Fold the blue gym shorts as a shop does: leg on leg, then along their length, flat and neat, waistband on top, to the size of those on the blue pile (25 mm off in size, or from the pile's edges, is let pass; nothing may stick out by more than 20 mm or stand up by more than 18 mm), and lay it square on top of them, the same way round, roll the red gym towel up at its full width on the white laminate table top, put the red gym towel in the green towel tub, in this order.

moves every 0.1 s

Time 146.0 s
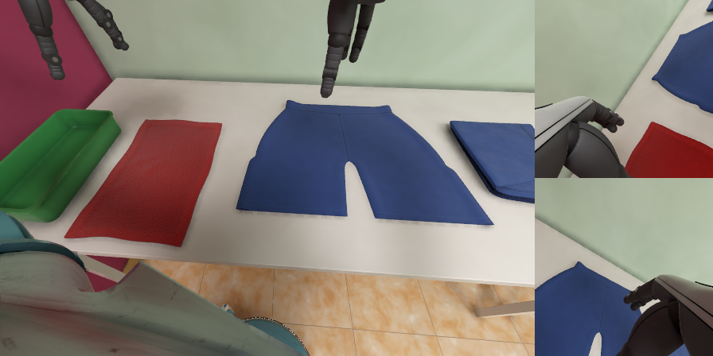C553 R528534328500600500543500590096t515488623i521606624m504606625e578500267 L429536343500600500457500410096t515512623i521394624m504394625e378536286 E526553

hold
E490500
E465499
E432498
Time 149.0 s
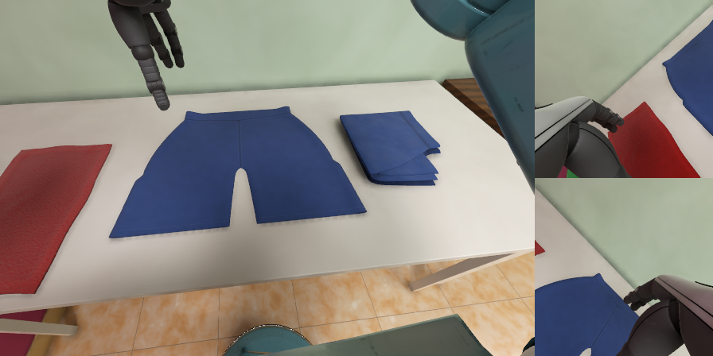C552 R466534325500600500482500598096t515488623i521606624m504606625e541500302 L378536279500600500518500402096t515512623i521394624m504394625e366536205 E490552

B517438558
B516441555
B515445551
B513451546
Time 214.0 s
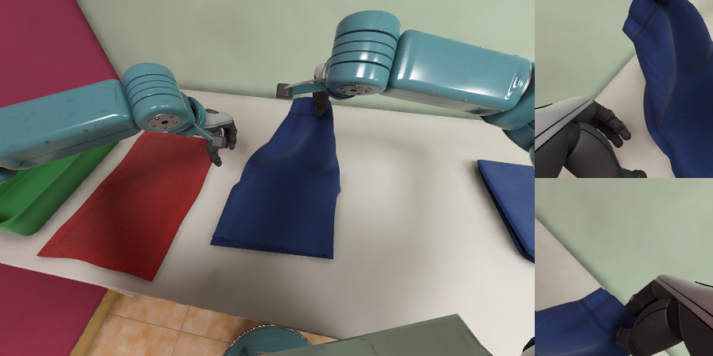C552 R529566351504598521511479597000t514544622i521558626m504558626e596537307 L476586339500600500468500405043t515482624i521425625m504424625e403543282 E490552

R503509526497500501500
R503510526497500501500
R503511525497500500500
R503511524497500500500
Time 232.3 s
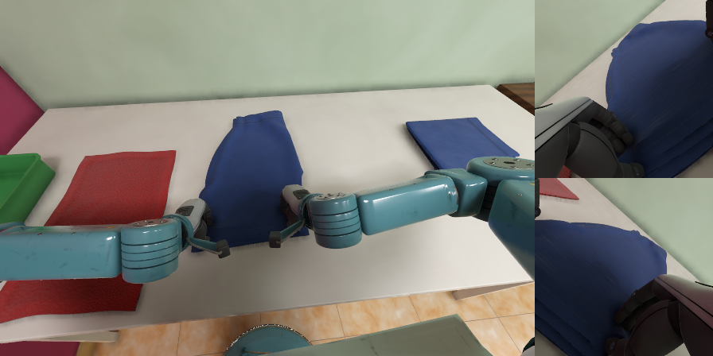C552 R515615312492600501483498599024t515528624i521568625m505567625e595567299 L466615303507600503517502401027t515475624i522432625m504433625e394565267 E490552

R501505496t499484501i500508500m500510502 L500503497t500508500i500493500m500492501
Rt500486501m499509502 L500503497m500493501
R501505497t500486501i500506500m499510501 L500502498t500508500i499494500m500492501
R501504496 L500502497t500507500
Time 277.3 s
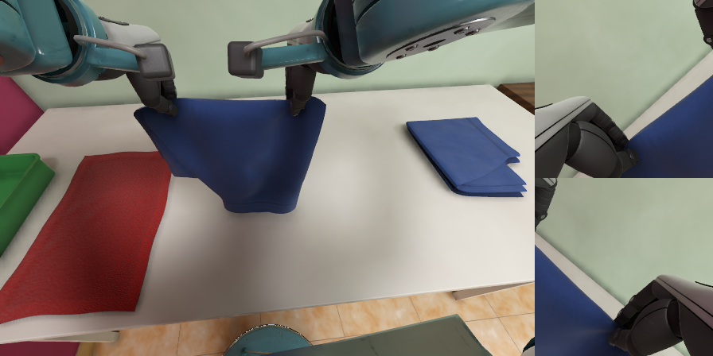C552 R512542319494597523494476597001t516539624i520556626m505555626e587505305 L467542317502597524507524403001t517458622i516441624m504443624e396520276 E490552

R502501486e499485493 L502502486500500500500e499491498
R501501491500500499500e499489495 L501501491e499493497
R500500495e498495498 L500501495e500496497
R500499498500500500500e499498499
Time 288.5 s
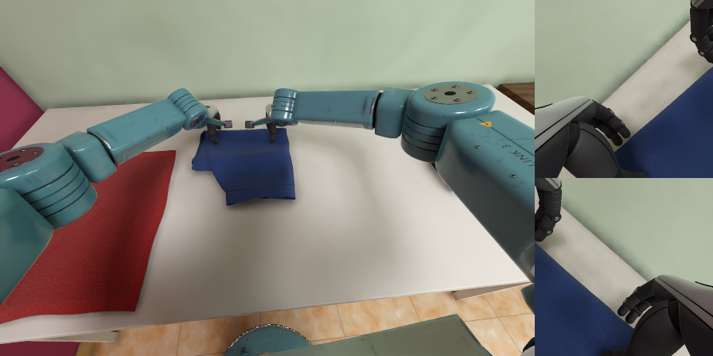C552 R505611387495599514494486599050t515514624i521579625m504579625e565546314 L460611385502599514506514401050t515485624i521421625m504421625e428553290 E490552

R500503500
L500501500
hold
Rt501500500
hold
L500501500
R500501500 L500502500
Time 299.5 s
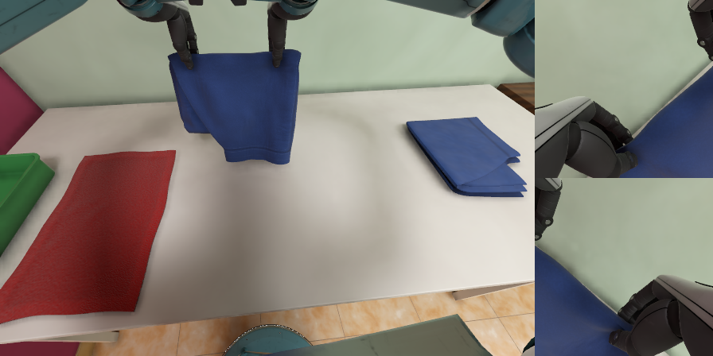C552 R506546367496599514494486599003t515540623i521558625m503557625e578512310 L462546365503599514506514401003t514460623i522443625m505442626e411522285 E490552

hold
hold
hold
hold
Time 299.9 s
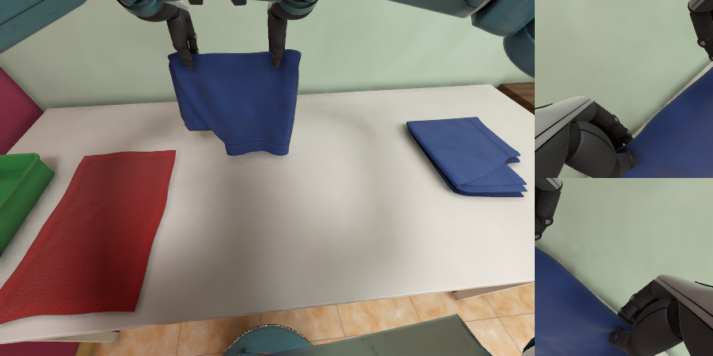C552 R506546367496599514494486599003t515540623i521558625m503557625e578512310 L462546365503599514506514401003t514460623i522443625m505442626e411521285 E490552

hold
hold
hold
hold
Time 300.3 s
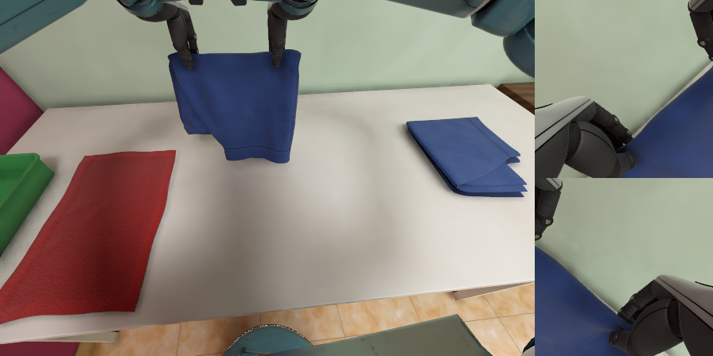C552 R506546367496599514494486599003t515540623i521558625m503557625e578512310 L462546365503599514506514401003t514460623i522443625m505442626e411521285 E490552

hold
hold
hold
hold
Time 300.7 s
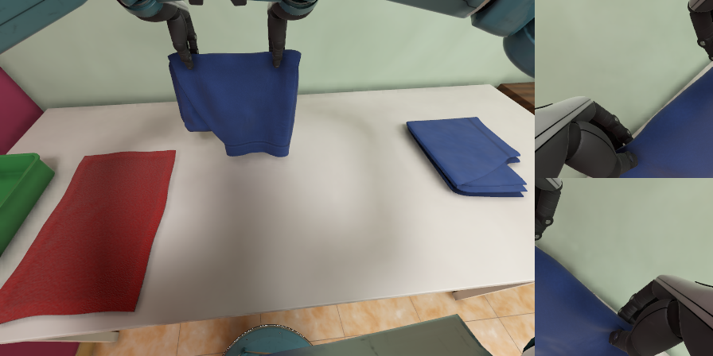C552 R506546367496599514494486599003t515540623i521558625m503557625e578512310 L462546365503599514506514401003t514460623i522443625m505442626e411521285 E490552

hold
hold
hold
hold
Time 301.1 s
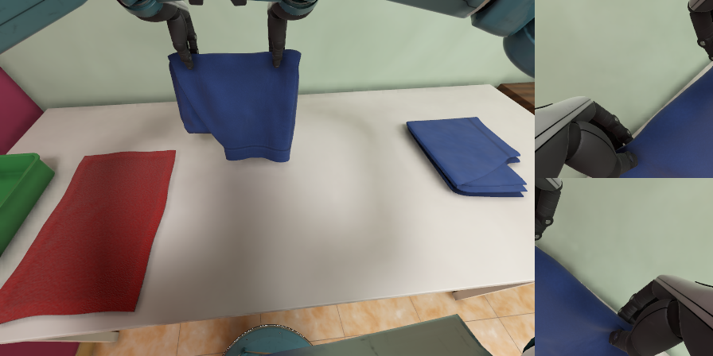C552 R506546367496599514494486599003t515540623i521558625m503557625e578512310 L462546365503599514506514401003t514460623i522443625m505442626e411521285 E490552

hold
hold
hold
hold
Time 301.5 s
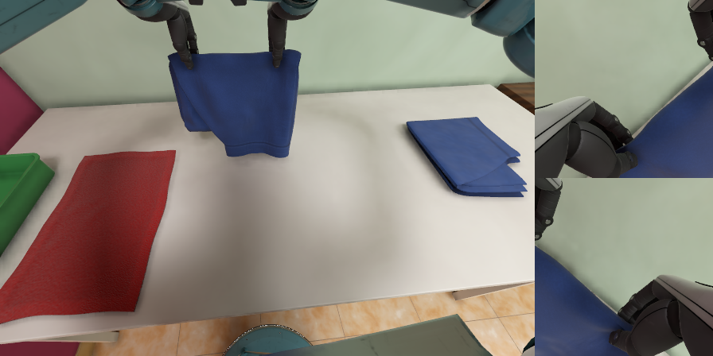C552 R506546367496599514494486599003t515540623i521558625m503557625e578512310 L462546365503599514506514401003t514460623i522443625m505442626e411521285 E490552

hold
hold
hold
hold
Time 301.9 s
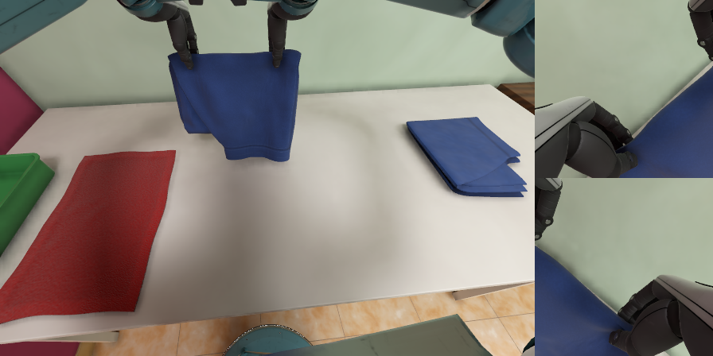C552 R506546367496599514494486599003t515540623i521558625m503557625e578512310 L462546365503599514506514401003t514460623i522443625m505442626e411521285 E490552

hold
hold
hold
hold
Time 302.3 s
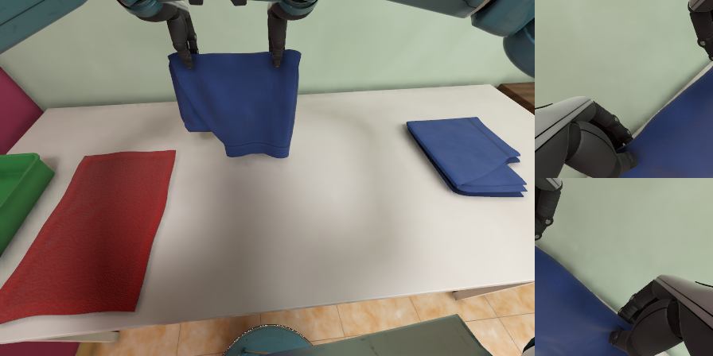C552 R506546367496599514494486599003t515540623i521558625m503557625e578512310 L462546365503599514506514401003t514460623i522443625m505442626e411521285 E490552

hold
R503499500499499500500 L502499498499499500500
R505499501499497499500 L505499496498497500500
R509499501498495499500e508497498 L509499494496495499500
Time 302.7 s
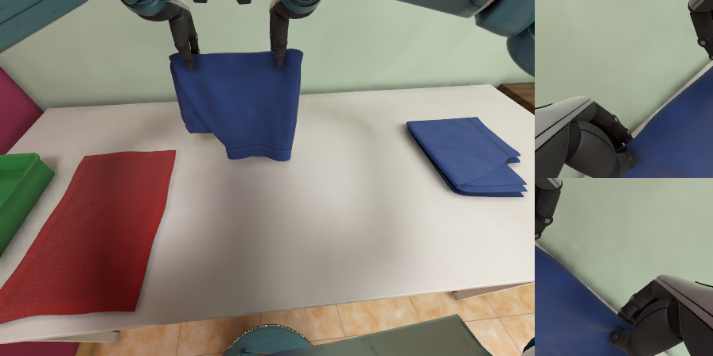C552 R508546367496599512491487599003t515540623i521558625m503557625e579512310 L463545364503599512509512401003t514460623i522443625m505442626e412521286 E490552

R511499501497494499500 L512499492495494499500m500512494
R513498501496493499500 L515499490494493499500i497521490
R514499501496491499500 L516499489492492499500t505471486
R515499502496491499500 L517499488492491499500
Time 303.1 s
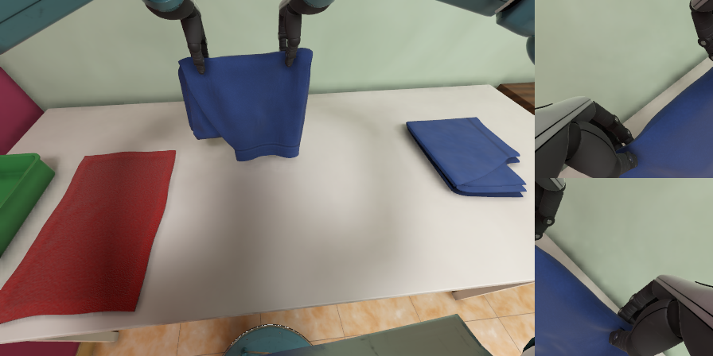C552 R513546368496600506479493598003t515540623i521558625m503557625e584513308 L470546359504600502520501402003t514460623i523444625m504442626e418519288 E490552

R515499502496491498500 L518498488492491499500
R514498501496491498500 L518499488492491499500m501513494
R513499501496491498500 L518499488492492498500i497521490
R514499501496491498500 L518499489493492498500
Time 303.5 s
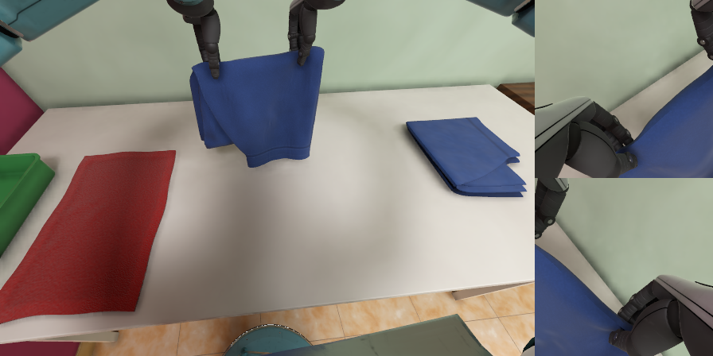C552 R519545368499600500467499594003t516540623i521558625m503557625e588514307 L478545354507599491532490406003t513461623i521443625m505443626e427517290 E490552

R514498501496491498500 L518499489493491498500
R513498501496491497500 L518499488493491497500
R513499501496491497500 L518499488493491497500e518491500
R512499501496491497500 L518499489493491497500e518486498
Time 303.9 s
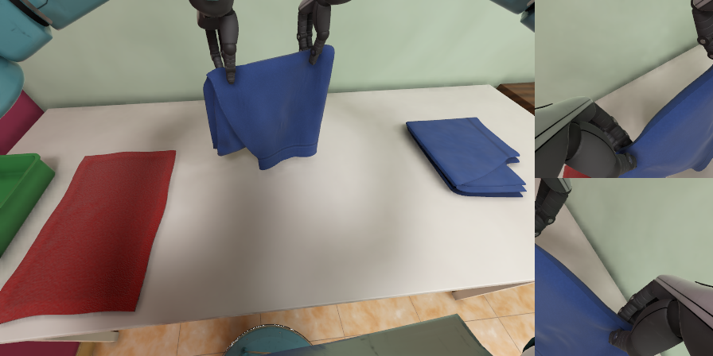C552 R525545368503600495454506589003t516540623i521558625m503557625e590515307 L485545349512598483544479413003t512461623i519444625m505443626e435515291 E490552

R513499500496491497500 L518498489493491497500e518489498
R513500500497491497500 L518499489493492496500e517492499
R512499501497491497500e502501499 L518499489493492496500e517492498
R511499500497491496500e499498500 L519499488493491496500e517493498
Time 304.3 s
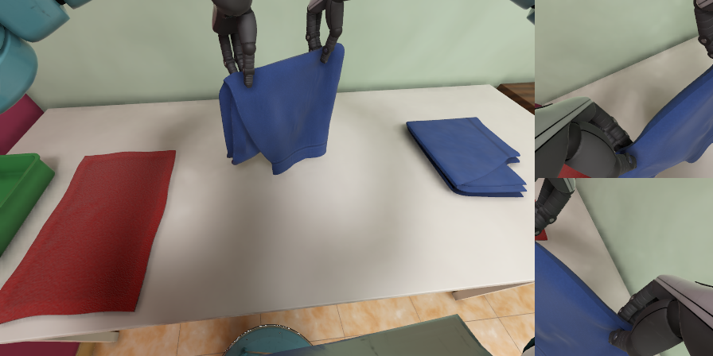C552 R531544368508599490443513581003t516540623i521558625m503557625e591515307 L494544343520595475553468421003t512461623i519444625m505443626e442510290 E490552

R511499500497491496500 L519500489493491496500e516493496
R511498500497491497500 L519499489493491495500e516491496
R511500499497491497500 L519499489494491495500e514493496
R511500500497491496500 L519499490494492495500e515494497
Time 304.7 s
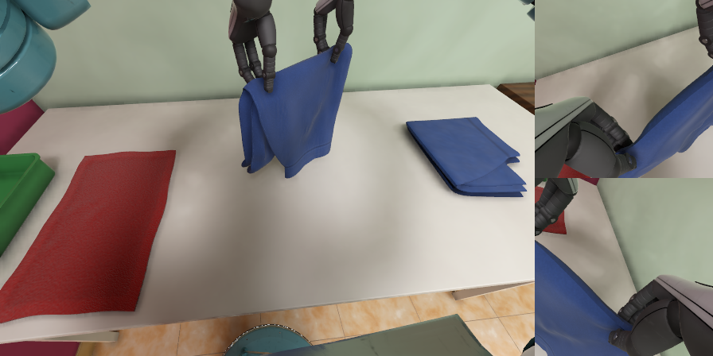C552 R535545368514598488435518574003t516540623i521558625m503557625e590515307 L501545339529591470559458431003t511461623i519444625m505443626e449507289 E490552

R511498500497491496500 L519499490494492495500e514494496
R510498499497491496500 L520500488494491494500e512498498
R510499499498491496500 L520499489494491494500
R510499499498491496500 L519499490495491494500
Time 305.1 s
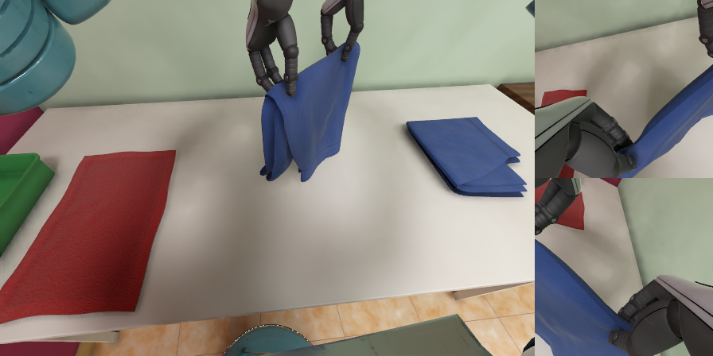C552 R540544368522597486426525562003t516540623i521557625m503557625e589515307 L511544334542584466564446445003t511461623i519445625m505443626e455506287 E490552

R510499498498491496500 L520500489495491494500t508469485e508500499
R510499498498491495500 L520500489495492494500e507497497
R510499498498491495500 L520499490495492494500
R510499498498491496500 L520500490495491494500
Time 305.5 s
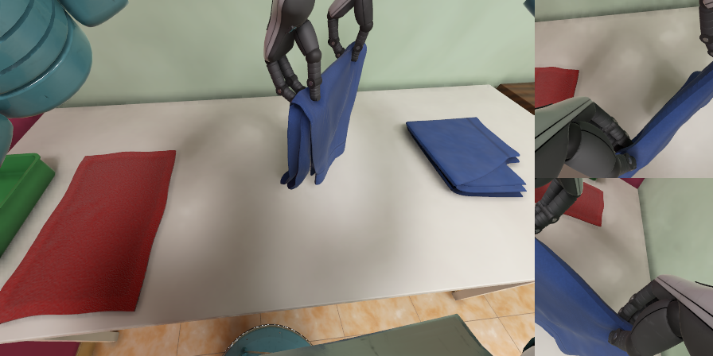C552 R544544367529595487421531552003t516540623i521557625m503557625e588514308 L519544330552579467565439455003t511461623i519445625m505443626e458506287 E490552

R509499498498491496500 L520500490495491493500
R509499497499491495500 L521499490496491493500
R509499497499491495500 L521499490497491493500i500520491
R510499497499491495500 L521500490497491493500
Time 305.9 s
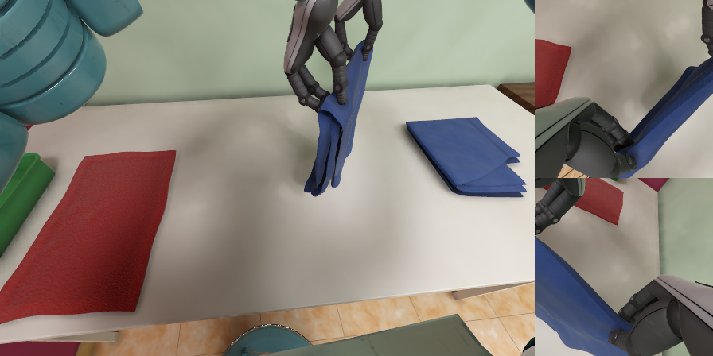C552 R549544366536593489417538541003t516540623i521557625m503557625e587514308 L529544326563571470564430468003t511461623i521445625m505443626e460507287 E490552

R509499497499491496500 L521500490496492492500
R508499496499491496500 L521500491496492492500
R509499496499491495500 L521500491497491493500
R509499496499491495500 L521500491497491493500e499500499
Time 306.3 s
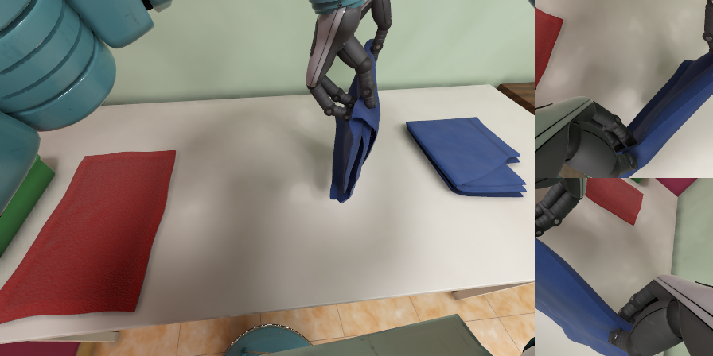C552 R553543365544589494415544527003t516540623i521557625m503557625e587513308 L540543322575562477559421481002t513462624i524446625m505443626e460509288 E490552

R509499495500491496500 L521500491498492492500e499495499
R508499495500492496500 L519499492498492493500e498496498
R507500496500493496500 L516499493498493494500e500497499
R505500498499494497500 L512500496499495495500
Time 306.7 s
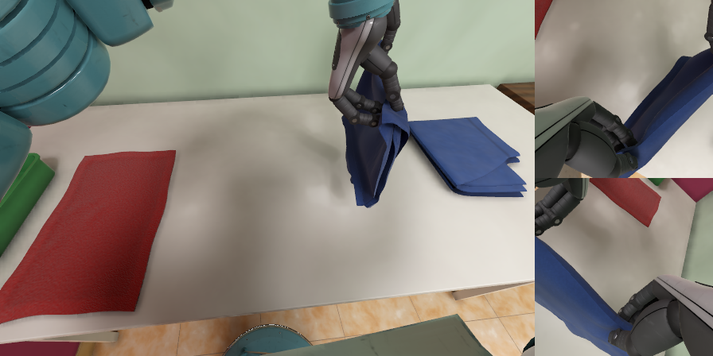C552 R557543363550587499415549517003t517540623i521557625m503557625e589513307 L548543319583554484553416489002t513462624i524446625m505443626e460508287 E490552

R503499498500496498500 L509500497499497496500
L504500498500498498500
hold
hold
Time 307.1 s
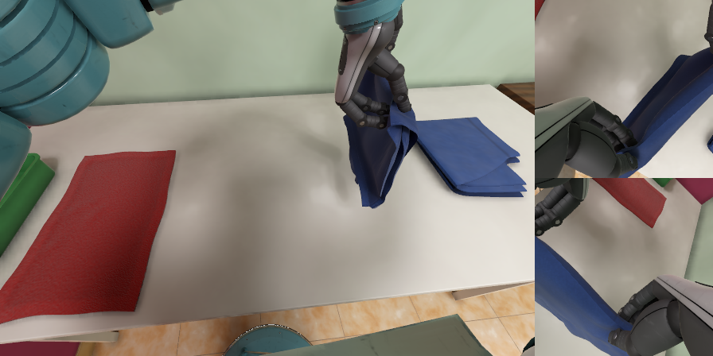C552 R557543363551586500415550515003t517540623i521557625m503557625e589513307 L549543319584552486551414491002t513462624i524447625m505443626e460508287 E490552

hold
hold
hold
hold
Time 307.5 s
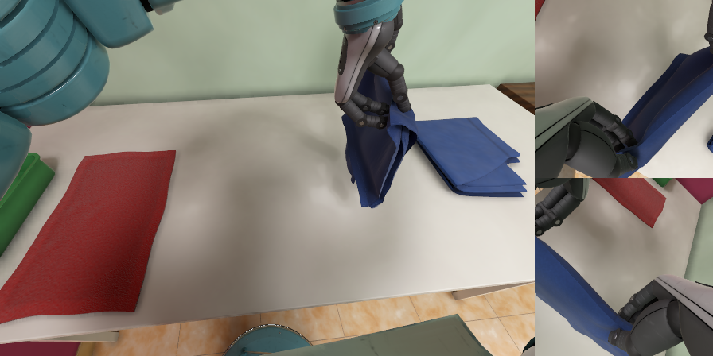C552 R557543363550586500415550515003t517540623i521557625m503557625e589513307 L549543319584552486551414491002t513462624i524447625m505443626e460508287 E490552

hold
hold
E498500
E483500
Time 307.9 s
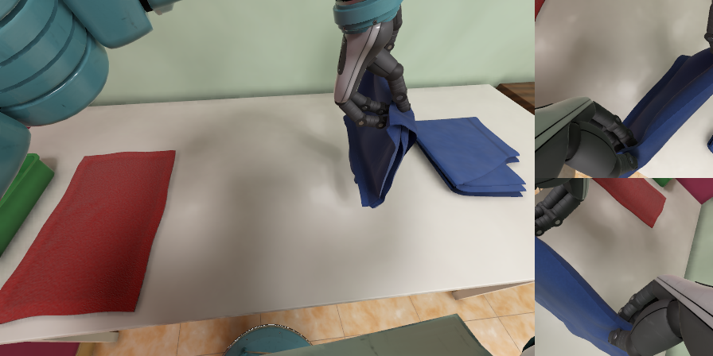C552 R556543363550586500415550515003t517540623i521557625m503557625e589513307 L549543319584552486551414491002t513462624i524447625m505443626e460508287 E490552

E455500
E421500
E391500
E373500
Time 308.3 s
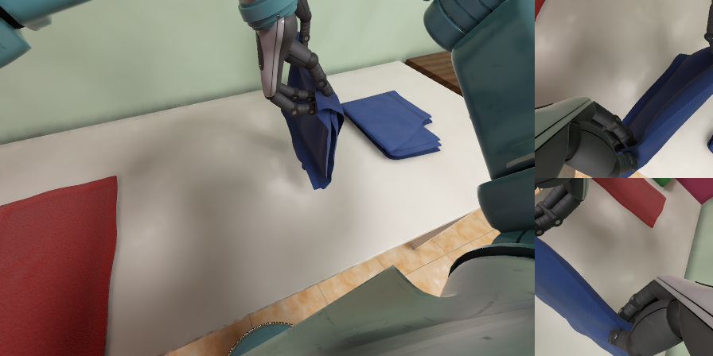C552 R519543373549586514414550491003t517540623i521557625m503557625e565513328 L523543329585552510551414505002t513462624i524447625m505443626e446508273 E474552

E369500
E381500
E407500
E442500
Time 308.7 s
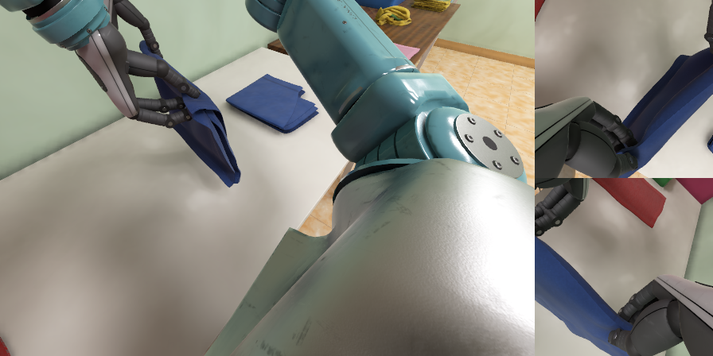C552 R440543360534586538432550446003t517540623i521557625m503557625e503513346 L468543325567552553541414532002t513462624i524447625m505443626e433508237 E442552

hold
hold
hold
hold
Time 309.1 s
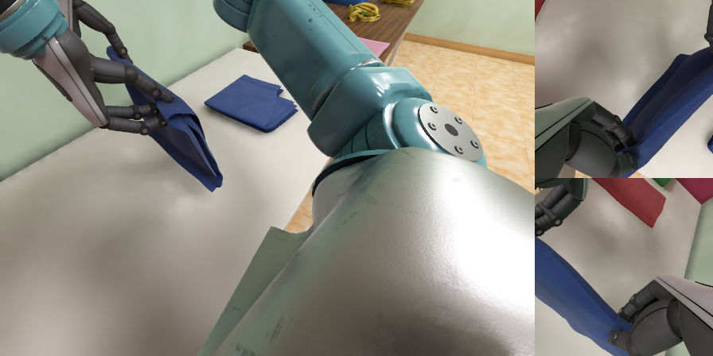C552 R433543355531586540435550442003t517540623i521557625m503557625e496513346 L462543322563552558539414534002t513462624i524447625m505443626e432508233 E438552

hold
hold
hold
hold
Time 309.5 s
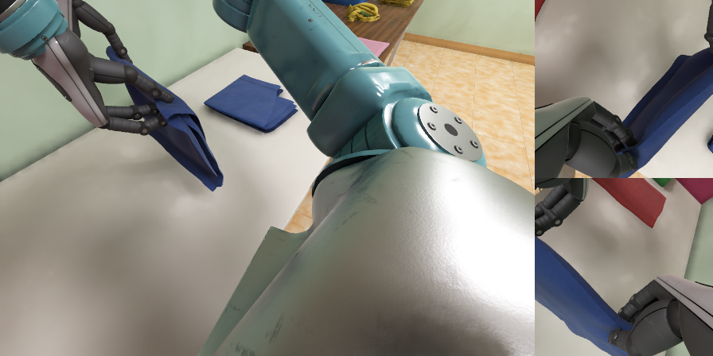C552 R432543355531586540436550442003t517540623i520557625m503557625e496513346 L462543322563552558539414534002t513462624i524447625m505443626e432508232 E438552

E501500
E515499
E543497
E577494
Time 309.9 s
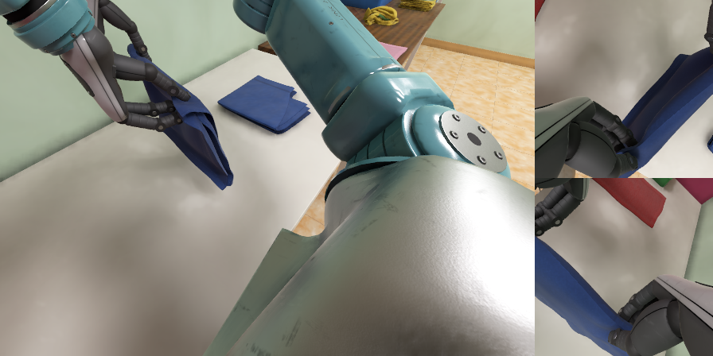C551 R445543362535586536430550449003t517540623i520557625m503557625e508513346 L471543326569552551542414530002t513462624i524447625m505443626e433508239 E444552

Rm501489495 E606491
E622489
E622489
E605491
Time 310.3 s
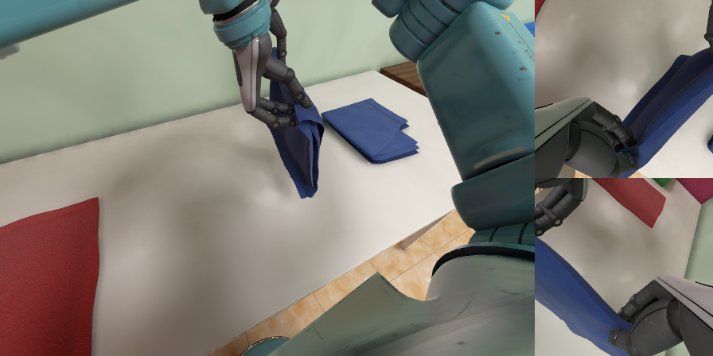C549 R507544373547586518415550484002t517540623i520557625m503557625e557514332 L515544329584552516551414509002t513462624i524447625m505443626e443509268 E469549

E573494
hold
hold
hold
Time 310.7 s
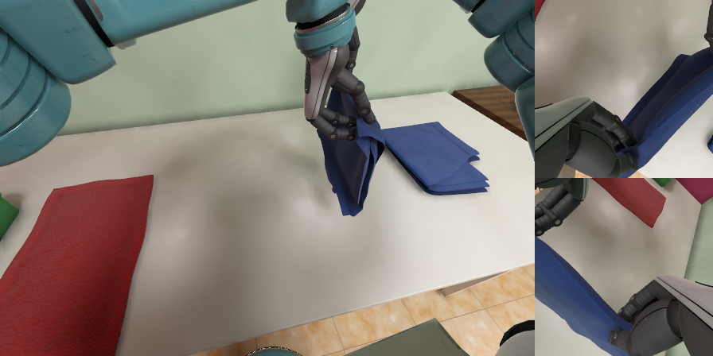C548 R543544367550586505414550506002t517540623i520557625m503557625e580514315 L539544323585552495552414496002t513462624i524447625m505443626e454509281 E484548

hold
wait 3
B500498500
B499495501
L501500500 B498489503
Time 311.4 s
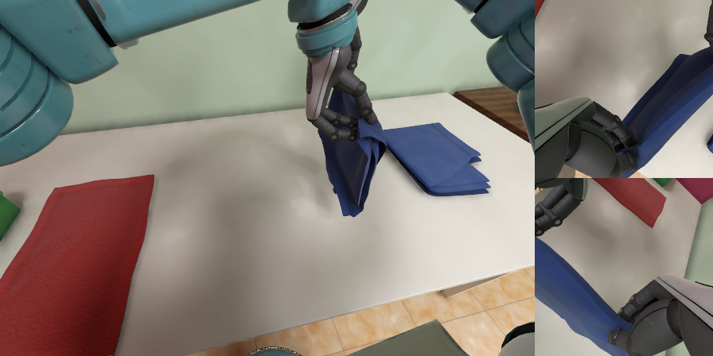C548 R543544367550586505414550506002t517540623i520557625m503557625e581514314 L540544322585552495552414496002t513462624i524447625m505443626e455509281 E484548

B497483504
B496477505
B495471506
B494465507
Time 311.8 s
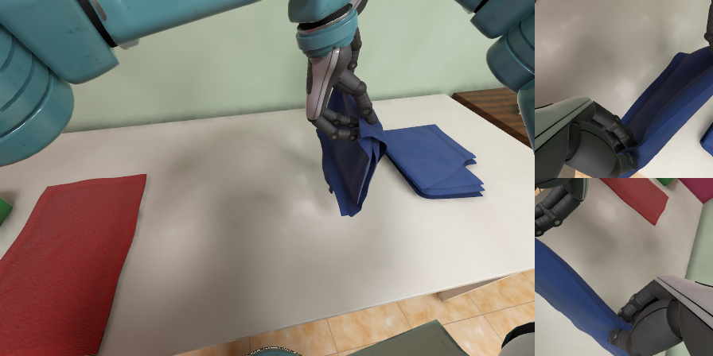C548 R543544367550586505414550506002t517540623i520557625m503557625e581514314 L540544322585552495551414496002t513462624i524447625m505443626e455509281 E484548

B493461508
B493456509
B492452510
B491447511
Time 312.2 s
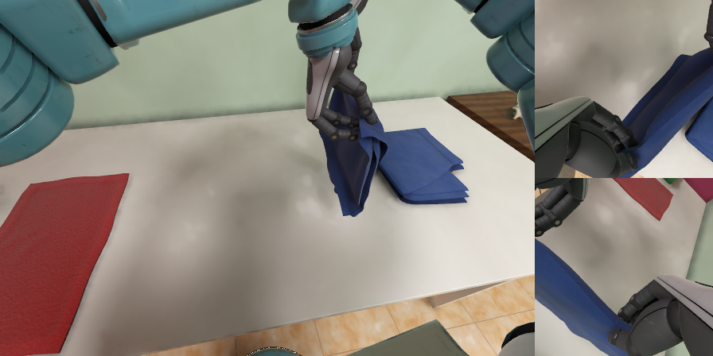C548 R543544367550586505414550506002t517540623i520557625m503557625e581514314 L540544322585552495551414496002t513462624i524447625m505443626e455509281 E484548

B490443512
B490440513
B490437513
B489435514
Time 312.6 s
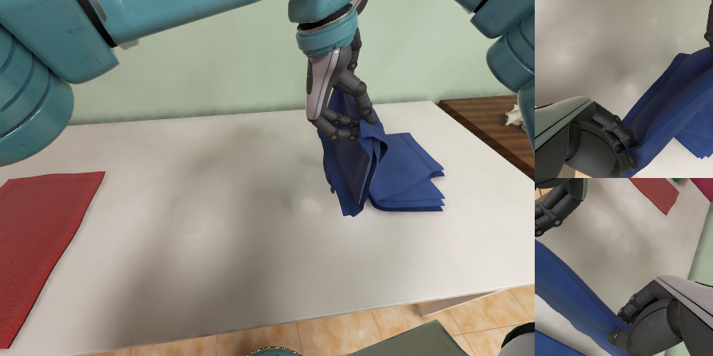C548 R543544367550586505414550506002t517540623i520557625m503557625e581514315 L540544322585552495552414496002t512462624i524447625m505443626e455509281 E484548

B489433515
B488431515
B488429515
B488428515
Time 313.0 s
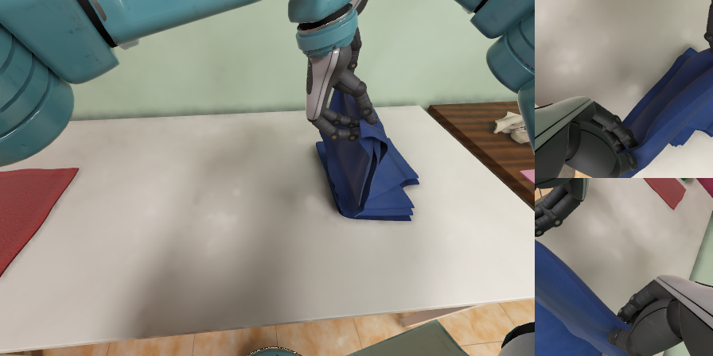C548 R543544367550586505414550506002t517540623i520558625m503557625e581514314 L540544322585552495552414496002t512462624i524447625m505443626e455509281 E484548

Ri499478490 B488428515
B488429515
B489430515
B489431514
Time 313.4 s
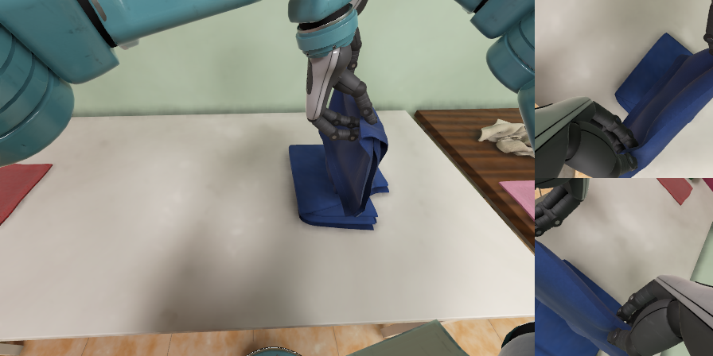C548 R543544367550586505414550506002t518540623i522557625m503557625e580514315 L540544322585552495552414496002t512462624i524447625m505443626e455509281 E484548

B489432514
B489434514
B489437513
B490440512
